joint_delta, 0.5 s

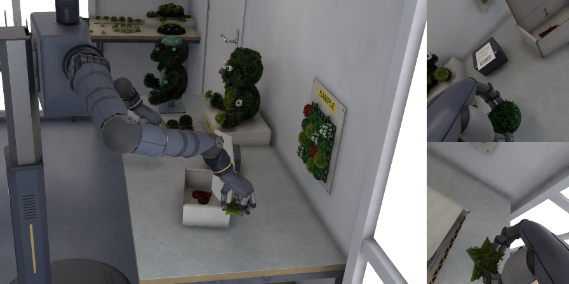R joints -13 86 -10 111 44 -54 67, 438 -494 124, -8 0 -100, 88 -48 -7, 38, tips 15 15 125, 24 67 125, 6 69 125, -10 43 56, -22 41 51. L joints 6 22 -54 136 -6 -93 40, 331 34 106, 0 0 -100, -95 31 0, 48, tips 16 -12 124, 24 -76 125, 6 -75 125, -10 -43 56, -22 -42 51. Torso joints 771. Base. Camera -203 -1740 1038, 36 82 -45, 93 -37 7

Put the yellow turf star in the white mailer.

R568739211683349676759485t501519497i499493498m499489496r500500500l500500500 L501499500499500499500485t501481498i499510498m500508498r500501500l501501501 B500500500
